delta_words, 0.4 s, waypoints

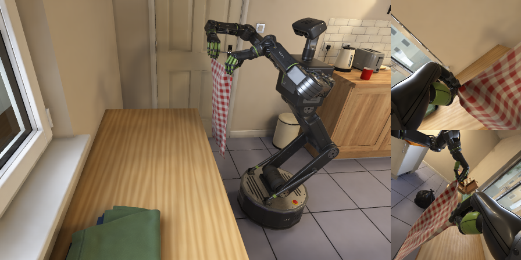R 143 368 1506, 3 93 -37, 13 -37 -92, 0, tips 14 56 118, 22 46 122, 3 59 127, -13 50 122, -28 52 109. L 195 367 1218, -36 93 -3, 93 36 8, 0, tips 12 -52 119, 21 -54 125, 4 -58 126, -12 -50 122, -28 -52 109. Base. Camera 1574, 3 51 86, 100 -5 0

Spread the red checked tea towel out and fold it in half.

R left 5 down 52 away 9 tipaway 2 tipleft 4t506520486i497489494m502484492r500501500l500500500 L left 4 down 52 away 7 tipright 3t509476485i498520490m500512494r500499500l500500500 B500500500
